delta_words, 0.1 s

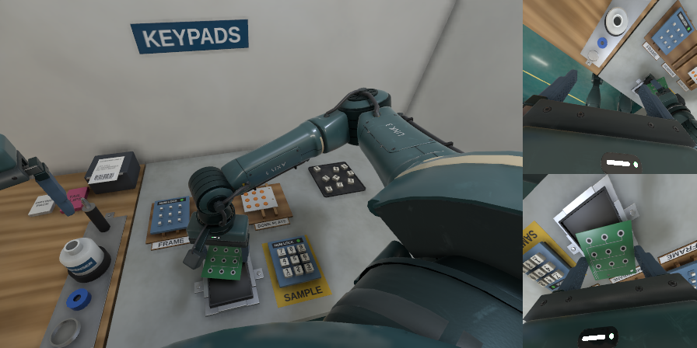R -83 482 267, 0 100 1, -100 -1 8, 83. L -338 268 188, 0 100 0, 78 0 62, 110. Base. Head -39 42. Camera 541, 0 67 74, 100 0 0

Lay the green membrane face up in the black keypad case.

R right 3 down 11 near 15 ccw 14 close 1 L right 0 B500500500
